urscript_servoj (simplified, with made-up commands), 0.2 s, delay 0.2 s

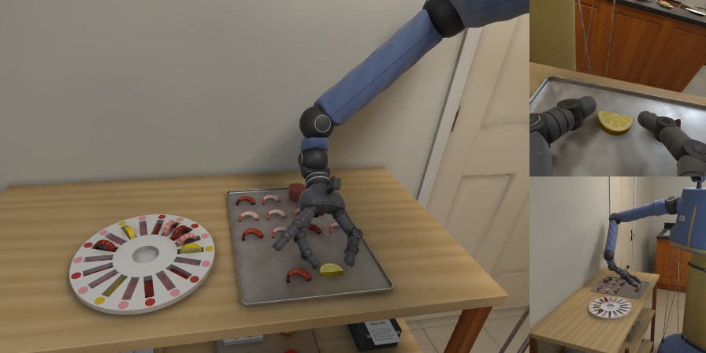R joints 65 58 -109 101 -45 44 87, 456 -212 45, -49 76 -42, 79 60 16, 96, tips 0 -37 176, 15 126 155, -15 37 178. Torso joints 935. Base. Camera 343 381 567, 37 -79 -49, -89 -45 3
servoj([1.1294, 1.0071, -1.9001, 1.7559, -0.7816, 0.7754, 1.5196])
rq_move(94)
set_thumb([0.000, -0.037, 0.176])
set_index([0.015, 0.126, 0.155])
set_middle([-0.015, 0.037, 0.178])
set_torso([0.935])
set_base([0.000, 0.000, 0.0000])

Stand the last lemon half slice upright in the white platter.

servoj([1.1154, 1.0083, -1.8942, 1.7513, -0.7672, 0.7714, 1.5255])
rq_move(97)
set_thumb([0.000, -0.035, 0.175])
set_index([0.015, 0.127, 0.156])
set_base([0.000, 0.000, 0.0002])
